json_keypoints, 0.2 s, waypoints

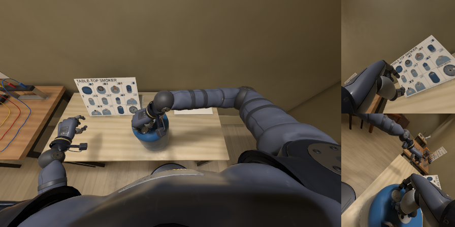R 341 76 311, 1 0 -100, 8 100 0, 17, tips 16 25 124, 16 68 125, 6 45 63, -10 43 56, -22 42 51. L 457 407 261, 58 0 -82, -82 0 -58, 17, tips 16 -25 124, 15 -69 125, 7 -44 74, -10 -40 65, -21 -40 59. Base. Head -10 60. Camera 114 -12 823, 49 -9 -87, -17 -98 0
{"right": {"points": [339.8, 75.6, 430.8, 339.7, 57.6, 310.7, 342.6, 94.3, 310.8], "thumb": [15.6, 24.6, 123.9], "index": [15.6, 67.9, 125.4], "middle": [6.4, 44.9, 62.7], "ring": [-10.1, 43.0, 55.8], "little": [-22.1, 42.1, 50.7]}, "left": {"points": [388.1, 407.1, 359.1, 442.3, 406.9, 250.5, 472.1, 407.0, 271.5], "thumb": [15.6, -24.7, 124.5], "index": [15.3, -69.1, 125.3], "middle": [6.6, -43.5, 74.3], "ring": [-9.9, -39.7, 65.5], "little": [-21.0, -39.5, 59.4]}, "base": [0.0, 0.0, 0.000], "head": [-0.174, 1.048]}

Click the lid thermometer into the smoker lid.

{"right": {"points": [340.0, 75.3, 431.7, 340.2, 64.3, 311.7, 341.9, 85.8, 311.6], "thumb": [19.0, 57.9, 111.2], "index": [20.8, 33.7, 110.8], "middle": [6.4, 44.9, 62.6], "ring": [-10.2, 43.2, 55.7], "little": [-21.5, 41.7, 51.0]}, "left": {"points": [389.0, 407.2, 358.9, 443.1, 407.0, 250.3, 472.9, 407.1, 271.3], "thumb": [15.5, -24.0, 124.0], "index": [15.0, -69.1, 124.9], "middle": [6.5, -43.7, 74.0], "ring": [-10.0, -39.6, 65.5], "little": [-20.7, -39.5, 59.4]}, "base": [0.0, 0.0, -0.001], "head": [-0.172, 1.045]}
